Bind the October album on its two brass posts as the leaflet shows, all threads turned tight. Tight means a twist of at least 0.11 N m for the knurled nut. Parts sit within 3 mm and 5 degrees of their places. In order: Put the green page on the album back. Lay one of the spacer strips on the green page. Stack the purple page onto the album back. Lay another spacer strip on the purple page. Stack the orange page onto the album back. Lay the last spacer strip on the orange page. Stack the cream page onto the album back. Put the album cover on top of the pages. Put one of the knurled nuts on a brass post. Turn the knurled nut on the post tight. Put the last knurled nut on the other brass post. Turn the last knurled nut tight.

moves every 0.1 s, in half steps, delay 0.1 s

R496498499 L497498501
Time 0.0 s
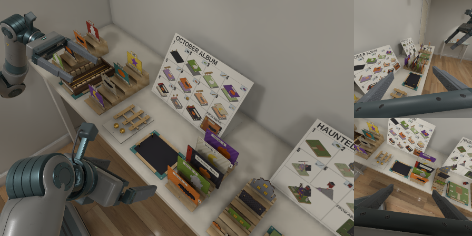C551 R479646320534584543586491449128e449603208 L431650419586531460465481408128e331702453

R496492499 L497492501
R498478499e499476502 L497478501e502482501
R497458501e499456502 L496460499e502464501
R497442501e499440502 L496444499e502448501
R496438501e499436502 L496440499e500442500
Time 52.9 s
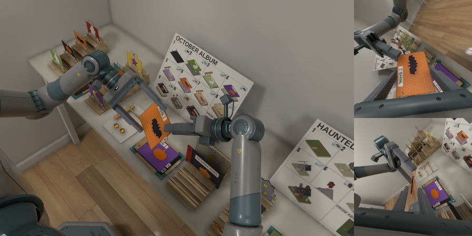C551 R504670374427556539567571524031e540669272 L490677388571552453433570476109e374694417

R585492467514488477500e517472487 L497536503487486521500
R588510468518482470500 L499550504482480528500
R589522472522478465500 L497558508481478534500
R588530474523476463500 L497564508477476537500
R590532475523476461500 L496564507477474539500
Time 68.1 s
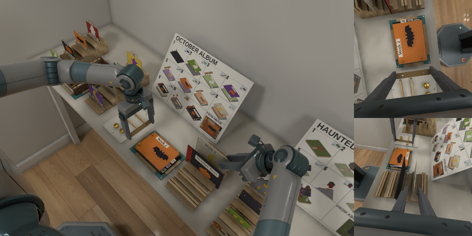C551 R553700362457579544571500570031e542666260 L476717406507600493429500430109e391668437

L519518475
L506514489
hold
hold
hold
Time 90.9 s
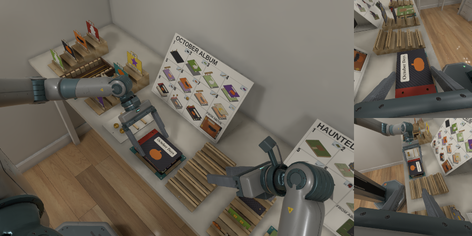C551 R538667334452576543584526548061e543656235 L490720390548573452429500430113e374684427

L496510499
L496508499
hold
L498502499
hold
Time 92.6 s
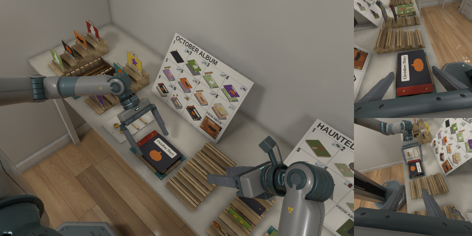C551 R538667334452576543584526548061e543656235 L488717391546575454429500429125e374683428

L417482553529500528500
L406490562532500532500
L403496565533500534500e486452535
L400500566535500535500e487456532
L400504566535500535500
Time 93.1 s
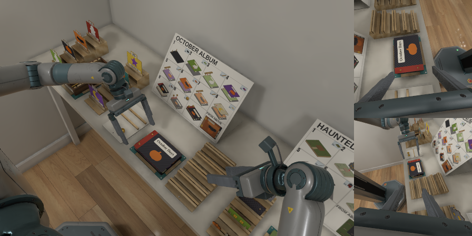C551 R538667334452576543584526548061e543656235 L473714402531590469429500429125e371673436

L400508566535500535500
L403510565535500535500
L405512564533500534500
L417512555528500530500
L435508544522500524500
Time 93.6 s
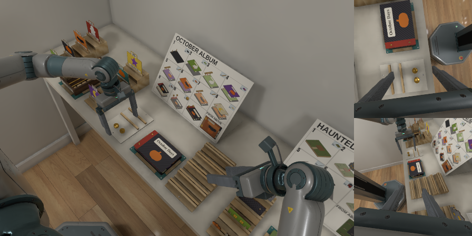C551 R538667334452576543584526548061e543656235 L454716414509599491429500429125e368666441

L455506527516500516500
L474502515
L487500506
hold
hold
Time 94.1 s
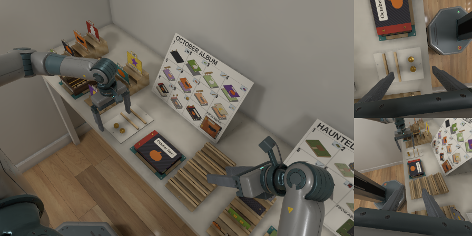C551 R538667334452576543584526548061e543656235 L447717419500600500429500429125e366663442

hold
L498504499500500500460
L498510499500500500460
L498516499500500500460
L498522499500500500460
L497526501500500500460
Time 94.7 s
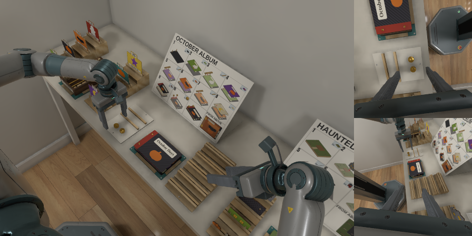C551 R538667334452576543584526548061e543656235 L447719419500600500429500429085e366664442

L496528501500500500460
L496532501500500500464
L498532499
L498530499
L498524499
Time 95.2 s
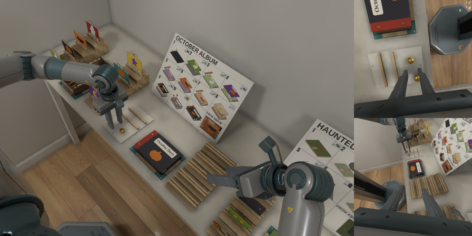C551 R538667334452576543584526548061e543656235 L447725419500600500429500429033e365666441

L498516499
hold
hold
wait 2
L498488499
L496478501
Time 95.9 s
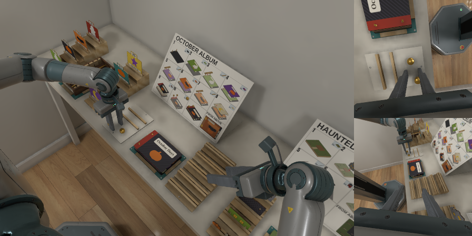C551 R538667334452576543584526548061e543656235 L447728419500600500429500429033e365667440

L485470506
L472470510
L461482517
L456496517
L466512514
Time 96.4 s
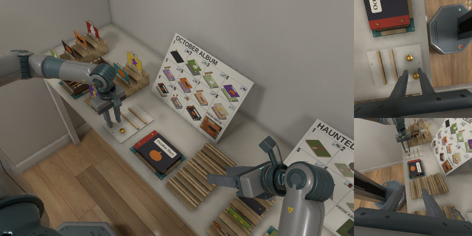C551 R538667334452576543584526548061e543656235 L444724420500600500429500429033e362665442

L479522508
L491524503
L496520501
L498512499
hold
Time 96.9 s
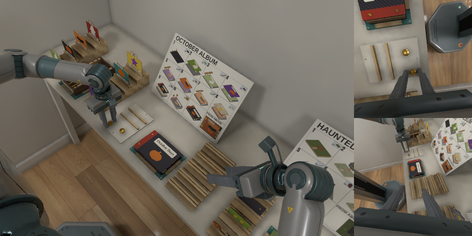C551 R538667334452576543584526548061e543656235 L440727422500600500429500429033e357665441

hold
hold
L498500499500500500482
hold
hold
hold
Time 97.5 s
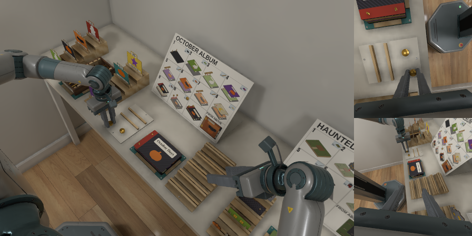C551 R538667334452576543584526548061e543656235 L440728422500600500429500429022e357665441

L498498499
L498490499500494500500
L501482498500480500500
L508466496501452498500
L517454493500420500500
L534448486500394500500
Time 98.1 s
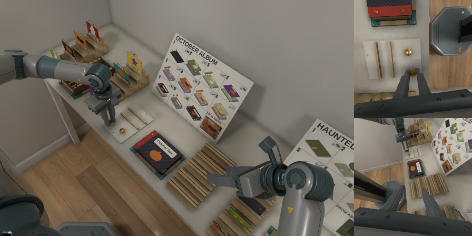C551 R538667334452576543584526548061e543656235 L441725422500600500440500420021e358665441

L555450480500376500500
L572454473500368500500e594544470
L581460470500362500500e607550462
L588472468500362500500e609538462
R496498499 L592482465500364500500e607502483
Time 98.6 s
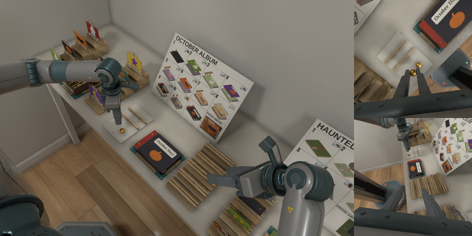C551 R538667334452576543584526548061e543656235 L453716418500600500519500402021e371671437

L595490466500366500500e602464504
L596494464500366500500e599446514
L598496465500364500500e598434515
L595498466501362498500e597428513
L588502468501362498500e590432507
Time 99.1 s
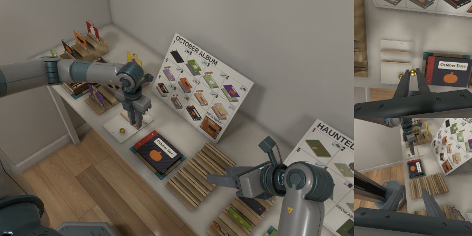C551 R538667334452576543584526548061e543657235 L472715411499600500589500454021e391667437

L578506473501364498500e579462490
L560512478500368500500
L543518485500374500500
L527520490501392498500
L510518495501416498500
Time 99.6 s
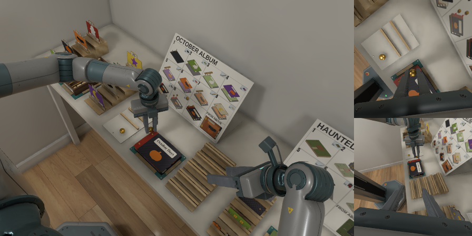C551 R538667333452576543584526548061e543657235 L485717407499600500592501540021e406661435

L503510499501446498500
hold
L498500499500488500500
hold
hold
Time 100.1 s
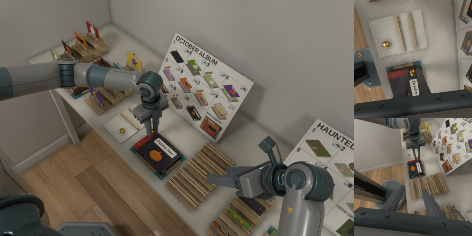C551 R538667333452576543584526548061e543656235 L487719406500600500575500566021e406665432

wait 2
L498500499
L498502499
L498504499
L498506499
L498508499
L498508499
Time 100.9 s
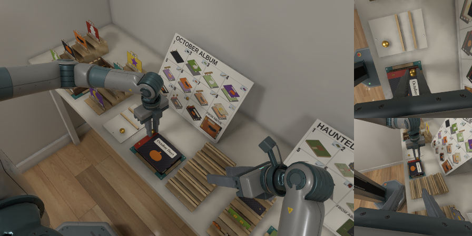C551 R538667333452576543584526548061e543657235 L487720406500600500575500566021e407666431

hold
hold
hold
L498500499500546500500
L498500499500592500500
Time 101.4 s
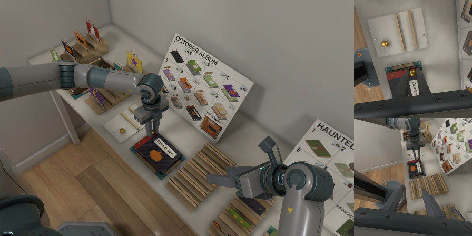C551 R538667333452576543584526548061e543657235 L487721406500600500575500566021e406666431

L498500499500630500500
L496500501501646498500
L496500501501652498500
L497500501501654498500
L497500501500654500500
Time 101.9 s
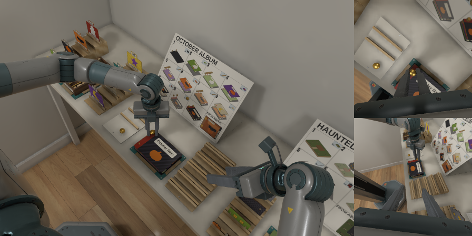C551 R538667333452576543584526548061e543657235 L487721406500600500600500506021e407660435

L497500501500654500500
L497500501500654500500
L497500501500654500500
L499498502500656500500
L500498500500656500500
